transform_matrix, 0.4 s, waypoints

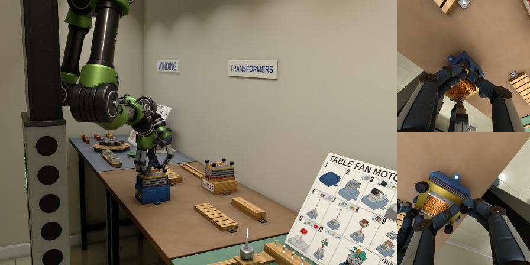R 226 -35 948, -4 3 -100, -79 -61 2, 10, tips 0 -16 145, 12 7 146, -12 13 148. L 306 31 948, -5 -2 -100, 65 -76 -2, 11, tips 0 15 146, 12 -11 147, -12 -13 148. Base. Camera -216 -1375 1340, 43 88 -17, 90 -44 2
right matrix: 0.609 -0.792 -0.043 0.226 -0.792 -0.610 0.027 -0.035 -0.047 0.017 -0.999 0.948; gripper: 0.010; thumb: 0.000 -0.016 0.145; index: 0.012 0.007 0.146; middle: -0.012 0.013 0.148
left matrix: 0.757 0.652 -0.053 0.306 0.652 -0.758 -0.020 0.031 -0.053 -0.019 -0.998 0.948; gripper: 0.011; thumb: 0.000 0.015 0.146; index: 0.012 -0.011 0.147; middle: -0.012 -0.013 0.148
base: 0.000 0.000 0.000

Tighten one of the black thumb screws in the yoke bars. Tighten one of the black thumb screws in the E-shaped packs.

right matrix: 0.276 -0.961 -0.032 0.226 -0.960 -0.277 0.045 -0.032 -0.052 0.018 -0.998 0.948; gripper: 0.000; thumb: 0.000 -0.008 0.142; index: 0.012 0.001 0.143; middle: -0.012 0.003 0.143
left matrix: 0.946 0.320 -0.054 0.306 0.321 -0.947 -0.007 0.031 -0.053 -0.010 -0.999 0.948; gripper: 0.000; thumb: 0.000 0.008 0.143; index: 0.012 -0.004 0.144; middle: -0.012 -0.006 0.144
